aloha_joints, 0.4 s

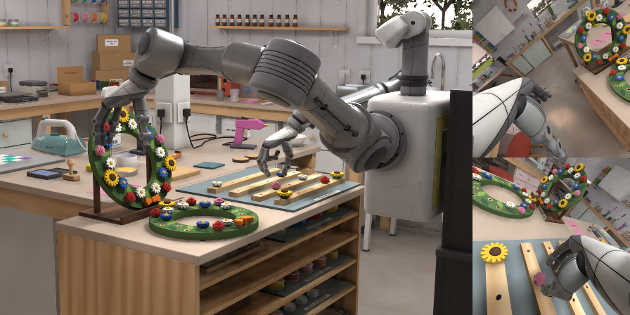R joints 70 85 -77 126 74 -40 26, 590 -283 941, 0 0 -100, 78 63 0, 36, tips 14 24 134, 26 77 135, 7 76 135, -11 43 71. L joints 35 117 -22 120 100 -57 33, 523 497 1152, 0 0 -100, -100 0 0, 104, tips 9 10 133, 25 -112 135, 6 -113 135, -11 -113 131. Torso joints 664. Base. Camera -546 1704 1421, 53 -82 -19, -84 -54 1
[0.603, 2.041, -0.387, 2.094, 1.740, -0.990, 0.573, 1.00, 0.009, 0.010, 0.133, 0.025, -0.112, 0.135, 0.006, -0.113, 0.135, -0.011, -0.113, 0.131, 1.214, 1.487, -1.351, 2.199, 1.290, -0.701, 0.450, 0.35, 0.014, 0.024, 0.134, 0.026, 0.077, 0.135, 0.007, 0.076, 0.135, -0.011, 0.043, 0.071, 0.664, 0.000, 0.000, 0.000]

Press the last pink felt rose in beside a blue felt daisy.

[0.602, 2.040, -0.386, 2.093, 1.740, -0.991, 0.573, 1.00, 0.009, 0.010, 0.133, 0.025, -0.112, 0.135, 0.007, -0.113, 0.135, -0.011, -0.113, 0.131, 1.168, 1.466, -1.360, 2.196, 1.216, -0.677, 0.484, 0.34, 0.014, 0.024, 0.134, 0.026, 0.077, 0.135, 0.007, 0.076, 0.135, -0.011, 0.044, 0.070, 0.664, 0.000, 0.000, 0.000]
